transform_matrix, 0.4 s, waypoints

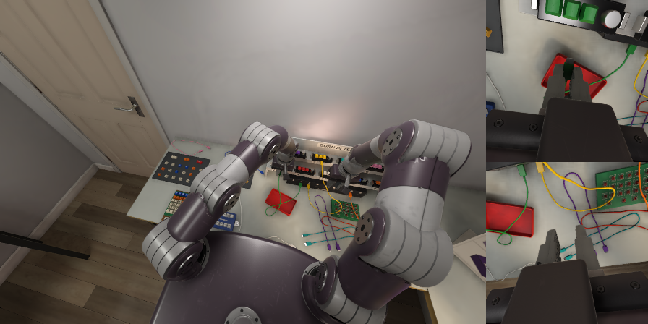R 459 -278 229, 8 1 -100, 0 -100 -1, 23. L 520 -58 148, 7 -1 -100, 1 -100 1, 11. Base. Camera 15 13 905, 57 13 -81, 22 -97 0
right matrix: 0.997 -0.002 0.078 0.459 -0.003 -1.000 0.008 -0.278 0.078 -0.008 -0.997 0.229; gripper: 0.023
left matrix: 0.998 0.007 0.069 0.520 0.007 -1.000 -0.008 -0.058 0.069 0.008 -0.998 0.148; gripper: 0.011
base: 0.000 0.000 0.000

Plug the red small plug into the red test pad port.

right matrix: 0.997 -0.002 0.073 0.458 -0.002 -1.000 0.003 -0.280 0.073 -0.003 -0.997 0.230
left matrix: 0.997 0.006 0.077 0.538 0.007 -1.000 -0.013 -0.057 0.077 0.014 -0.997 0.118; gripper: 0.000
